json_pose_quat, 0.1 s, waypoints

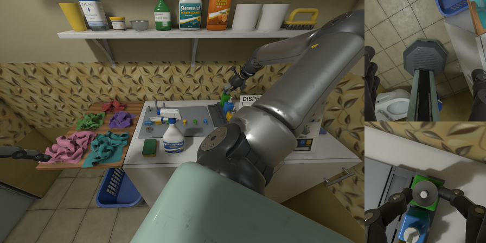R 188 -873 1007, 40 -31 -86, -59 -81 2, 30, tips 0 -25 145, 23 99 133, 0 23 146, -23 99 132. L 485 29 1132, 0 0 -100, 0 -100 0, 126, tips 0 76 145, 23 -74 147, 0 -74 147, -23 -74 147. Base. Head -61 42. Camera 93 -76 1409, 36 -64 -68, -87 -49 0
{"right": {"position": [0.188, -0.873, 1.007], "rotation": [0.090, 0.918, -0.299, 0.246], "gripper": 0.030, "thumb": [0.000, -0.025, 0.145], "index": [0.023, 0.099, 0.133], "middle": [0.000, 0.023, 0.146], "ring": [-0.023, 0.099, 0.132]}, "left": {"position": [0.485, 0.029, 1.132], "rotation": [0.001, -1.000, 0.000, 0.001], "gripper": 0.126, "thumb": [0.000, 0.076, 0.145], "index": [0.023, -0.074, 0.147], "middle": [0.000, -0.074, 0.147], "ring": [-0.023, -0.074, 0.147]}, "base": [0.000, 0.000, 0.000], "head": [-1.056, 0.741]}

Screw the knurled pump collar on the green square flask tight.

{"right": {"position": [0.188, -0.873, 1.006], "rotation": [0.113, 0.884, -0.387, 0.235], "gripper": 0.015, "thumb": [0.000, -0.016, 0.142], "index": [0.023, 0.091, 0.139], "middle": [0.000, 0.009, 0.142], "ring": [-0.023, 0.091, 0.138]}, "left": {"rotation": [0.000, -1.000, 0.000, 0.000]}, "head": [-1.047, 0.738]}
